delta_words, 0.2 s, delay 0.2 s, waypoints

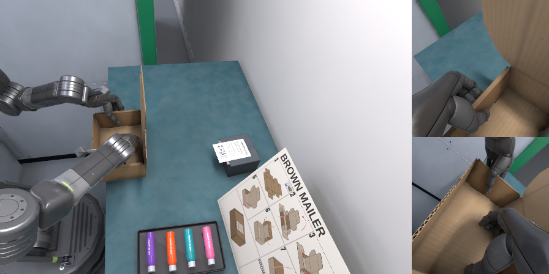R -205 794 509, 1 100 1, -12 -1 99, 79, tips 14 -1 125, 21 94 125, 4 94 125, -13 95 122, -28 95 107. L -253 778 664, 33 92 -23, -25 -15 -96, 5, tips 16 -32 123, 21 -55 122, 3 -49 126, -12 -47 122, -28 -88 110. Base. Camera 1671, 7 79 61, 100 -9 0

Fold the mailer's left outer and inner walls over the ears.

R left 1 down 2 near 3 tipaway 0 close 14t501506500i500491500m500495500r500490500l500492502 L right 1 up 1 tipnear 1 open 4t500502500i500497500m500498500r500497500l500498499 B500499500
